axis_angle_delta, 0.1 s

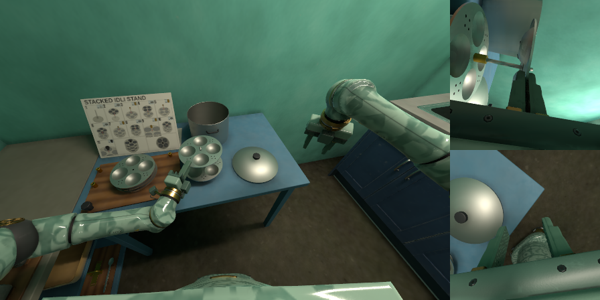R 486 -333 243, 14 -11 -98, -51 -86 2, 50. L 502 132 143, 95 -30 1, -1 0 100, 3. Base. Head -2 47. Camera 129 -3 624, 68 -2 -73, -3 -100 0

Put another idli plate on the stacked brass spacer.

right position: 0.0 0.0 0.0
left position: -0.1 0.0 -3.0; rotation: -0.03 -0.11 0.99 0.3; gripper: 0.0
base: 0.0 0.0 0.0
